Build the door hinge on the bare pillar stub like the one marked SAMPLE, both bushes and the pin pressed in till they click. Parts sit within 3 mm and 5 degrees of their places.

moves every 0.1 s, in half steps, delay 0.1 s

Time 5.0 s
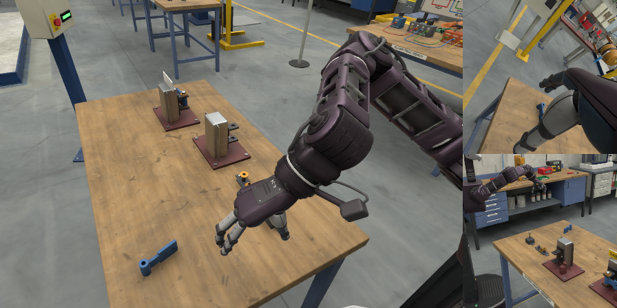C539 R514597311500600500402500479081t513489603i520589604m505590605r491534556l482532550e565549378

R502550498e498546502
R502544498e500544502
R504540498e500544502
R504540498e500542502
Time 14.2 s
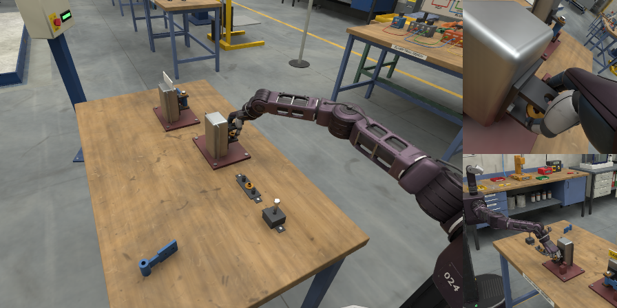C539 R508652464484598490445500584024t513521604i520558605m505558605r492535550l482533545e590607419

R500510494
R502506496
R504502498
R506500500
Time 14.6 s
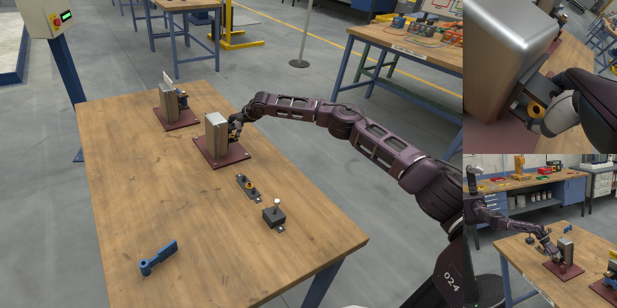C539 R508654464484598490445500584024t513521604i520558605m505558605r492535550l482533545e590608419

hold
R504500498
R500502496
hold
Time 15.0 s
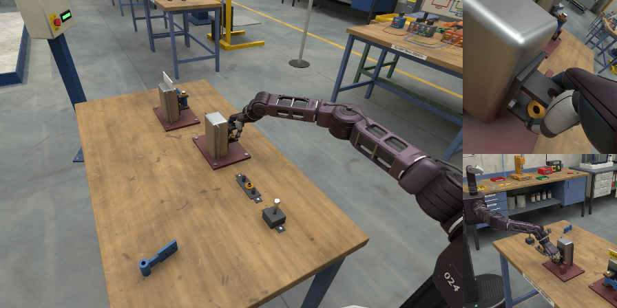C539 R509655464484598490445500584024t513521604i520557605m505558605r492535550l482533545e590608419

R500502496
R500502496
hold
hold
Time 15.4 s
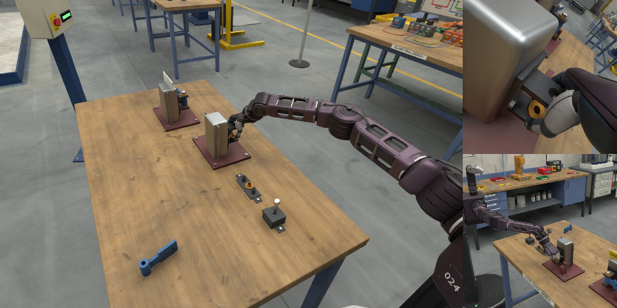C539 R509655464484598490445500584024t513520604i520557605m505558604r492535550l482533545e590608419

R500492496
R500486496
R500488496
hold
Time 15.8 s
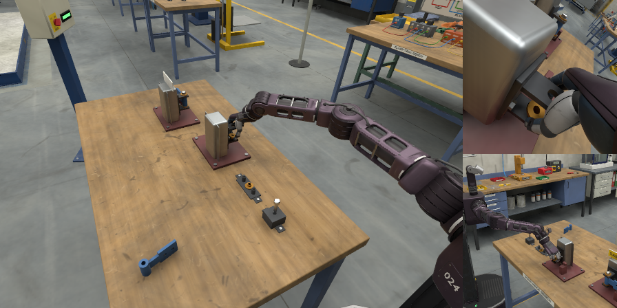C539 R508654464484598490445500584024t513520604i520557605m505558605r492535550l482533545e590608419

hold
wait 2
R502502496
R502504496
R502504498
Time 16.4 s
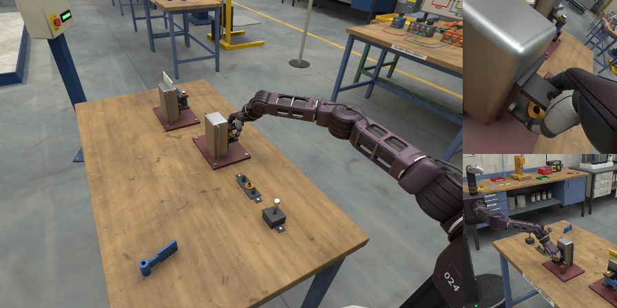C539 R508654464484598490445500584024t513520604i520557605m505558605r492535550l482533545e590608419

R504502500
R506500500
R506502498
hold
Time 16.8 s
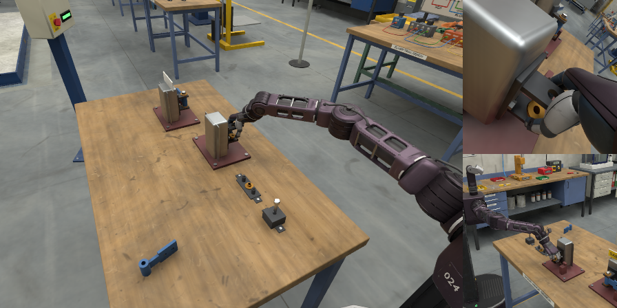C539 R509654464484598490445500584024t513520604i520557605m505558605r492535550l482533545e590608419

R500502496
R498502496
hold
hold
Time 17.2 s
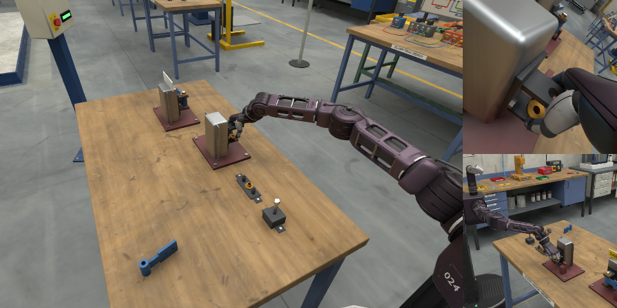C539 R509655464484598490445500584024t513520604i520557605m505558604r492535550l482533545e590608419

Rt500504499i499498499m500499500
Rt500501500i500499500m500499500
Rt500499500i500501500m500501500
Rt500498500i500503500m500503500
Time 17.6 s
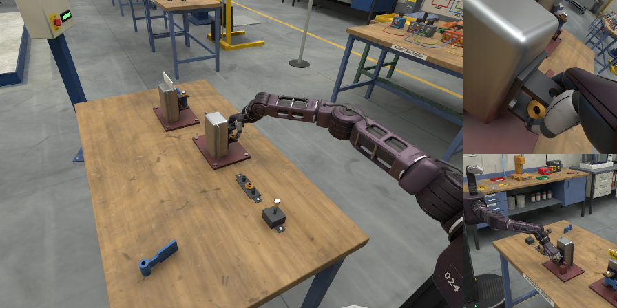C539 R509655464484598490445500584025t513520604i520557605m505558604r492535550l482533545e590608419

Rt500498500
hold
R502496496i500502500r500500501l500500501
R502490496502502496500r500500502
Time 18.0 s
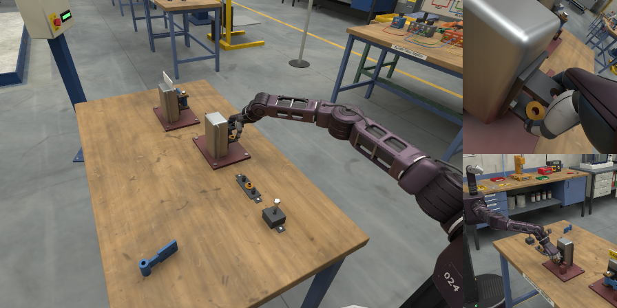C539 R508655464484598490445500584030t513518604i520560605m505561604r492535550l482533545e590608419

R500482496504502492500t500499500m500501500r500500503
R498478496506500492500m500501501l500500501
R498482496506500492500l500500501
R500488496r500500502
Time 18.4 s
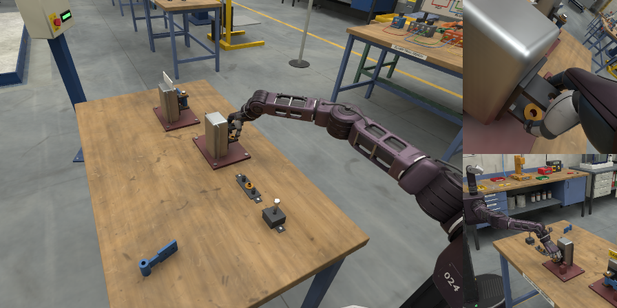C539 R508653464488599492446500584032t513517604i520562605m505562605r492534553l481533547e588607418

Rl501500501
Rl501500501
Rr500500501l500500501
Rt500505500i500495500m500494500r500499501l500499502
R502500498t500511500i500489500m500488500
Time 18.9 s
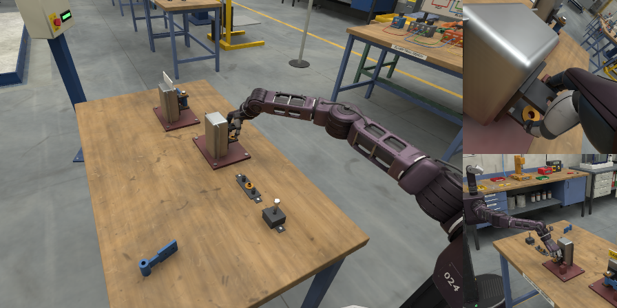C539 R508651464490599494446500584032t513517604i520562605m505562605r492534555l482533548e587606417

R504502500t500511500i500489500
Rt500505500i500498500m500497499
R502500498t502518494i499492497m500491496r500500498l501501499
R502502498t504531484i498485493m499485492l501500498
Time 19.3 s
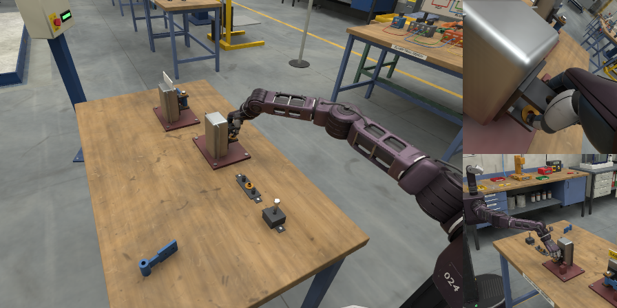C539 R508652464490599494446500584012t513526604i520552605m505551605r492534556l482532550e587607417

R502504498t505537477i497481491m499482490r500500497l501500498
R500504500t504529481i498488494m499489493l500500498
R500504502t503520489i498490496m500496498r500500498l500500498
R500506502t503517492m500499501r500500498
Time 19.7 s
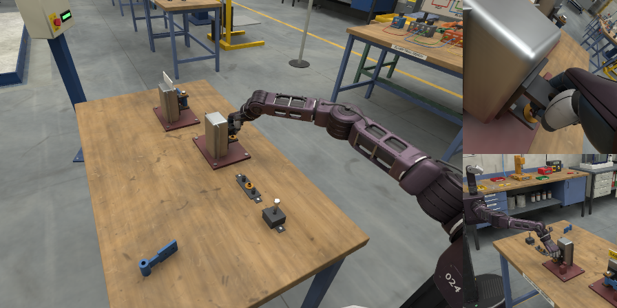C539 R508653463489599494446499584000t514540598i520544602m504536597r492533553l483533547e587607417

R500508502t502514494i497491497m500501502r500500498l501501498
R500510500t501510496i497494498m500503502r500500498
R500510498t500503499i498497499m500505503r500500498l500501498
R502514498t500499501i499500500m501507503r500500498l500500498
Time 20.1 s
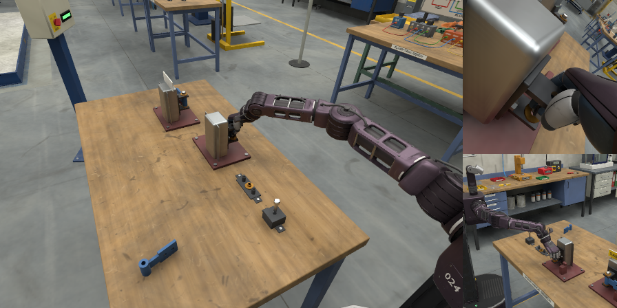C539 R508654464489599494446499584000t514540599i520544603m504538599r492533550l483534545e587607417

R502518500t500498502i499498500m501505503r500501498l500500498
R502522500t500496503i500500501m501505504l500501499
R504526500t500496502
R504526500498500496500t499493503i501504502m500507504r499502500l500501501
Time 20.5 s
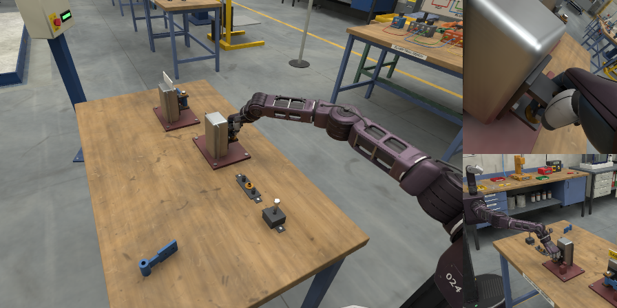C539 R508654464488599494446498584000t514538601i519545603m505540600r492534548l482534543e587608417

R502524500r500501502l500499502
R502516500t499493503r500500503l500499503
R502506502t499492503r500499504l500499503
R506494502r500499503l500499503
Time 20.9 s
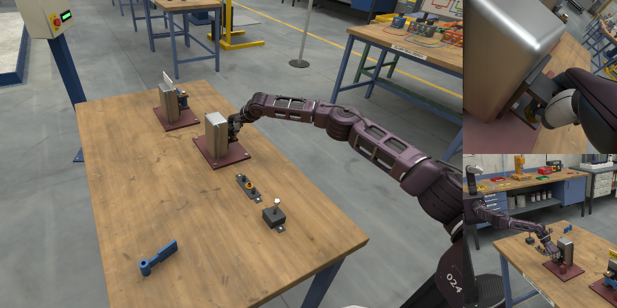C539 R508654464489599494446499584000t514538602i519545603m505541601r492535550l482534545e586608417

R514482504
R530480509i500502501r500500502
R542482511t499499500m501504501l500500501
R544490511r500500502l501500501
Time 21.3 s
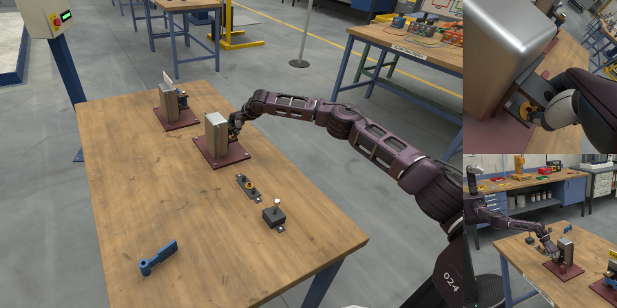C539 R511652465490599494446500584007t514528605i520549605m505547604r492534553l482533548e590608419

R534494507l501500501
R518496501l500500501
Rr500500501l500500501
Rl500500501
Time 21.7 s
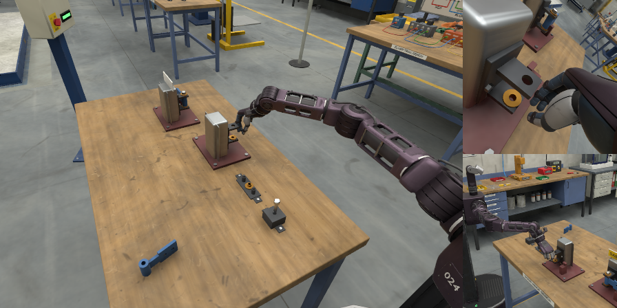C539 R517651467490599493446500584008t513529604i520549605m506550605r492534555l482533549e597610422

hold
Ri500501500
R502498496t500496501i500506502m499497498
Rt500484503i499519503m499489488
Rt500471501i498530501m499486472
